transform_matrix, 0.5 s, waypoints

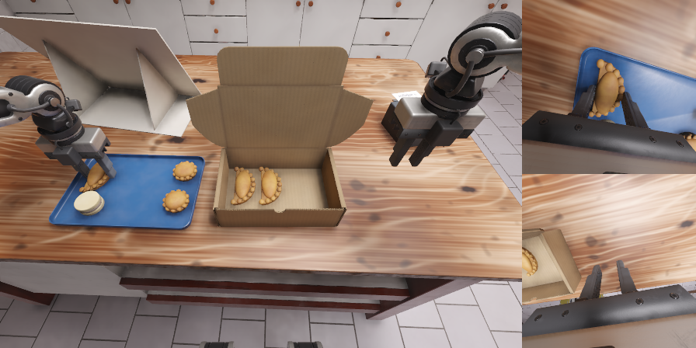R 425 -274 127, 0 0 -100, 0 -100 0, 28. L 480 387 17, 0 0 -100, 2 -100 0, 47. Base. Head 0 52. Camera 115 0 472, 62 0 -78, 0 -100 0
right matrix: 1.000 0.002 0.000 0.425 0.002 -1.000 0.002 -0.274 0.000 -0.002 -1.000 0.127; gripper: 0.028
left matrix: 1.000 0.019 -0.001 0.480 0.019 -1.000 0.003 0.387 -0.001 -0.003 -1.000 0.017; gripper: 0.047
base: 0.000 0.000 0.000
head: 0.000 0.901

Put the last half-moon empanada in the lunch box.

right matrix: 1.000 0.001 0.000 0.425 0.001 -1.000 0.002 -0.275 0.000 -0.002 -1.000 0.127
left matrix: 1.000 0.020 -0.001 0.481 0.020 -1.000 0.003 0.387 -0.001 -0.003 -1.000 0.046; gripper: 0.044
head: -0.001 0.899
